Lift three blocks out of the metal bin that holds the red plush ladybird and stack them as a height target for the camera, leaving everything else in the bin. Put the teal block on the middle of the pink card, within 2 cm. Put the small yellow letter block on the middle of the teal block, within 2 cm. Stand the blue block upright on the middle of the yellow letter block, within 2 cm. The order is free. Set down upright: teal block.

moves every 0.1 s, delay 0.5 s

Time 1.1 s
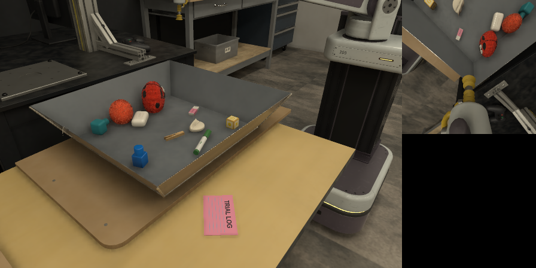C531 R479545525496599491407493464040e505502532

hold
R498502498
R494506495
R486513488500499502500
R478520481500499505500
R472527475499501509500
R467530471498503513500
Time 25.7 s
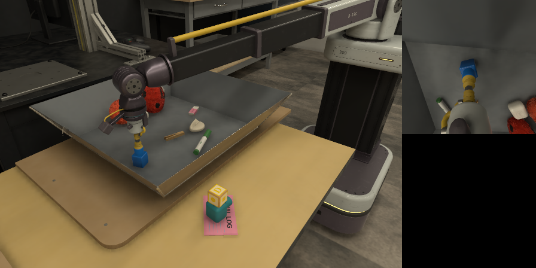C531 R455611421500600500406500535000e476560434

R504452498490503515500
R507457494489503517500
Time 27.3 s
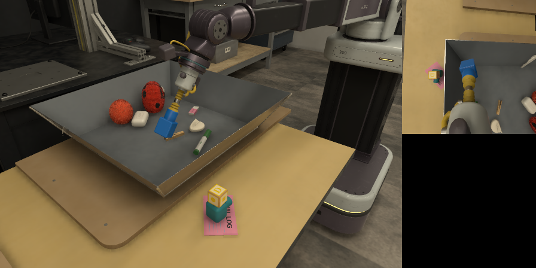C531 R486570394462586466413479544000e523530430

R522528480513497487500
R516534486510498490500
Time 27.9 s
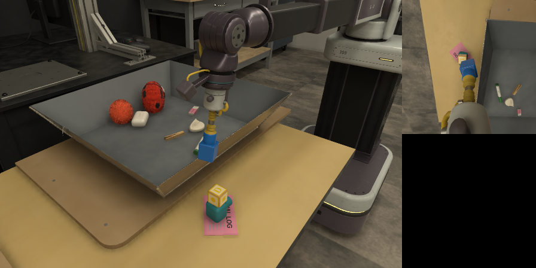C531 R506575378493599492407496537000e527527403

hold
R500500500
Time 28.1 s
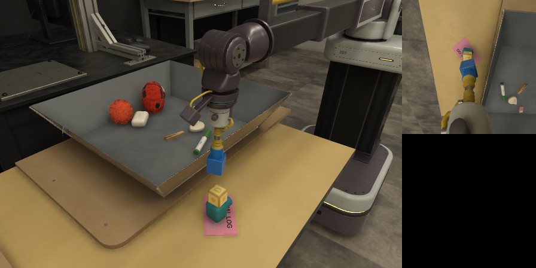C531 R509583376499600498407499536000e526533396

hold
hold
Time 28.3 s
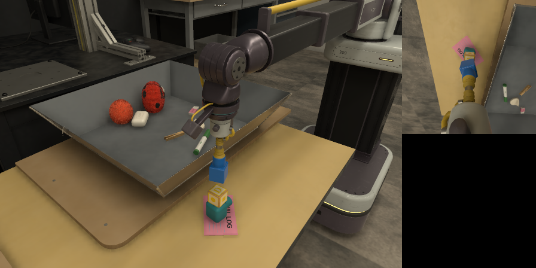C531 R510587375500600500407500535000e526537394

R500504500
R500509501
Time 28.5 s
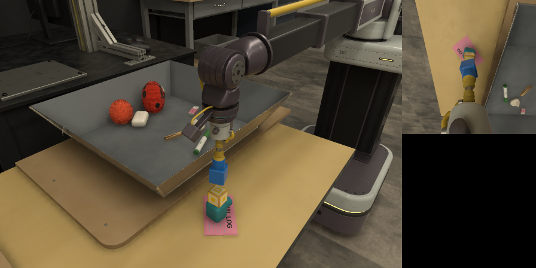C531 R510587375500600500406500535000e526539394

R500513501
R500514501
R500513500
R500510500
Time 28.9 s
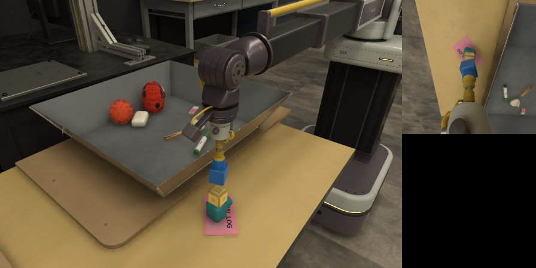C531 R510587375500600500406500535000e526539394

R500506500
R500504500
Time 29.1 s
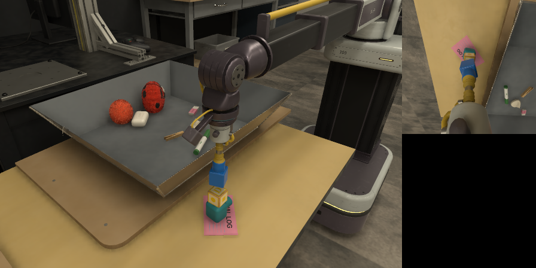C531 R510590375500600500407500535000e526540394

hold
R500501500
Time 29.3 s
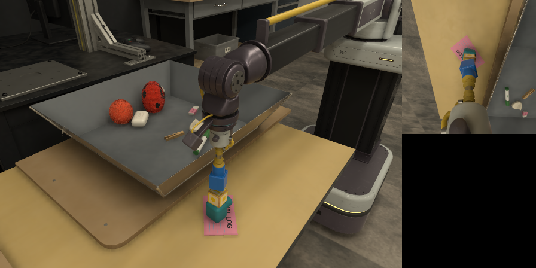C531 R510593375500600500407500535000e526543394

hold
hold
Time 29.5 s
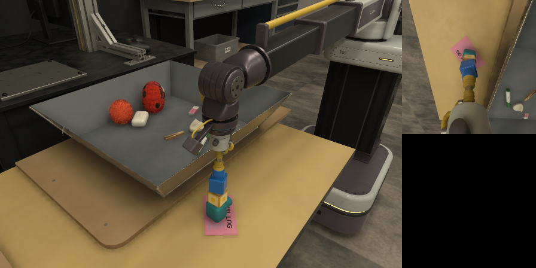C531 R510594375500600500407500535000e526545394

R499501500500500500530
hold
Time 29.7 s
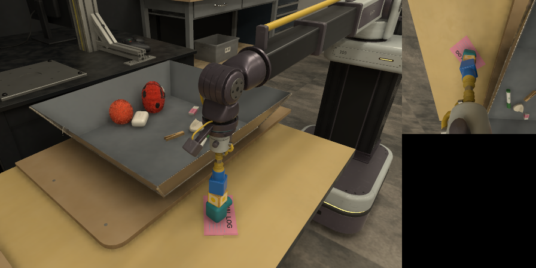C531 R510595375500600500407500535000e526546394

hold
hold
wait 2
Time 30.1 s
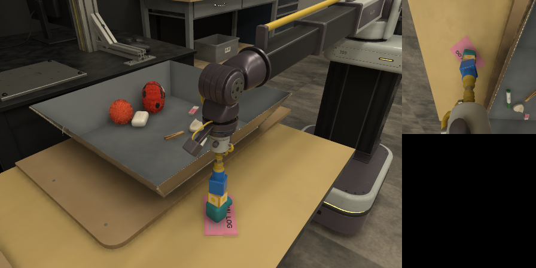C531 R510595375500600500407500535000e526546394

R500497500
R501492500
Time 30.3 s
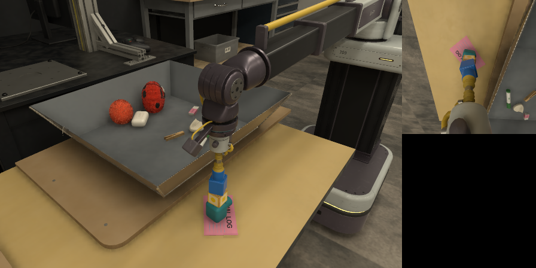C531 R509595375500600500407500535040e526546394

R501483501498500502500
R502474502494500506500
R503470504490500509500
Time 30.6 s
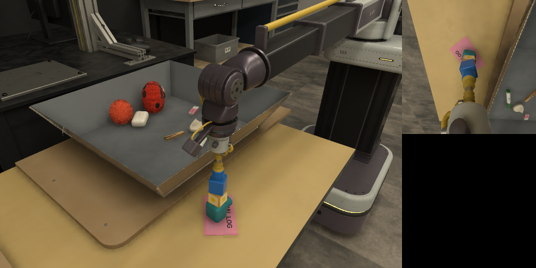C531 R509595375500600500407500535040e526546394

R505471505488500511500
R506474506487500512500
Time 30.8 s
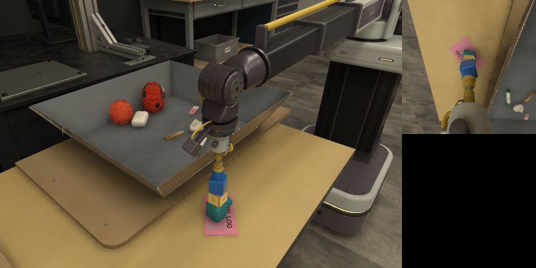C531 R509594375500600500407500535040e526546394

R507475507486500512500
R508476509486500513500
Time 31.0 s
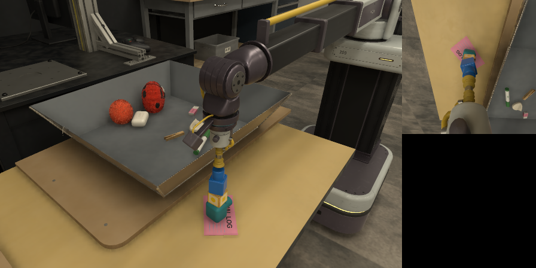C531 R510591376498600498407499535040e526543395

R508476510486500513500
R510478510487500512500
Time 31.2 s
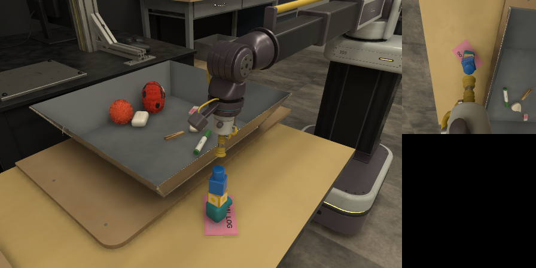C531 R510586376493599492407496536040e530538399

R510481511488500510500
R509484510491500508500
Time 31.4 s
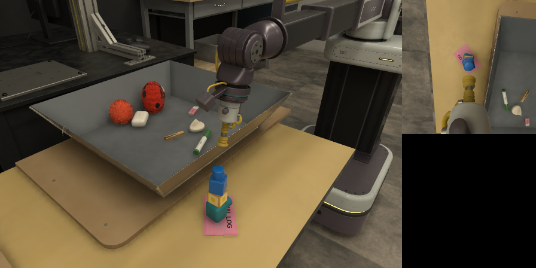C531 R512579378483597481407491536040e535534404

R507487508494500506500
R505492505
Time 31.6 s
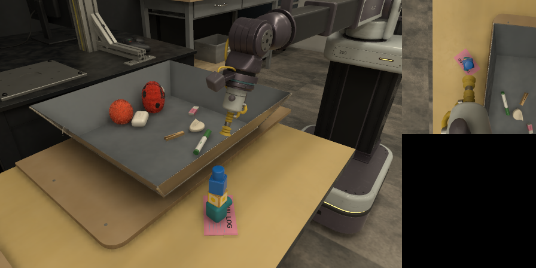C531 R513574380475592471408487537040e540531411

hold
R500499500499500500500
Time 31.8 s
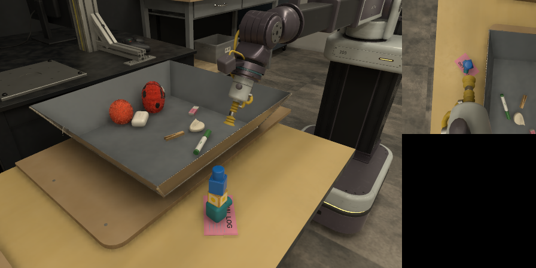C531 R515570382468587463409484539040e545529417

hold
hold
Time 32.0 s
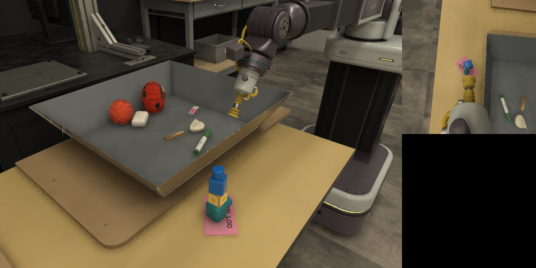C531 R517567384464583458410481540040e550528422

hold
hold
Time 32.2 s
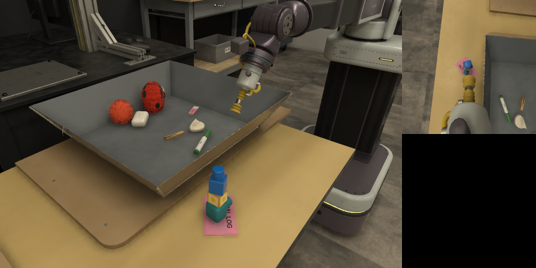C531 R518565385463582456411481540040e552527425

hold
hold
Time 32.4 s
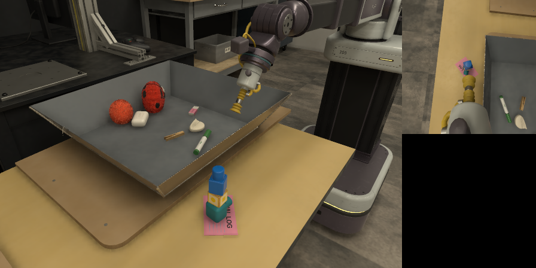C531 R518565385463582456411481540040e552527425

hold
hold
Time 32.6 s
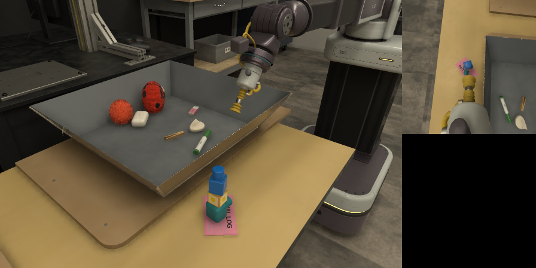C531 R518565385463581456410481540040e552527425

hold
hold
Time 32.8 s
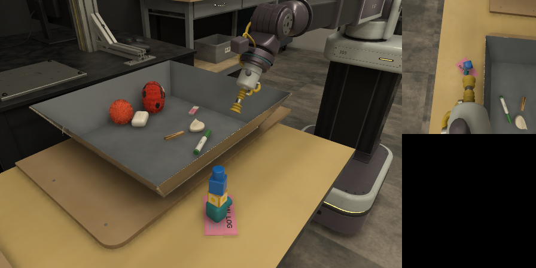C531 R518565385463581456410481540040e552527425

hold
hold
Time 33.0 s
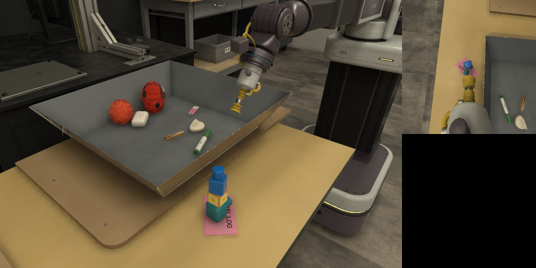C531 R518565385463581456410481540040e552527425

hold
hold
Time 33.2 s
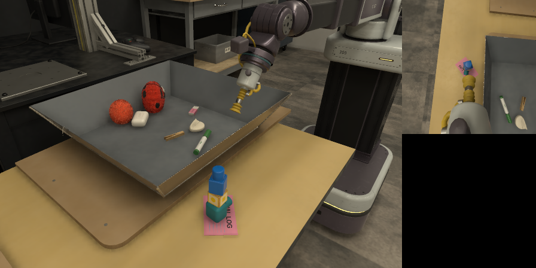C531 R518565385463581456410481540040e552527425

done
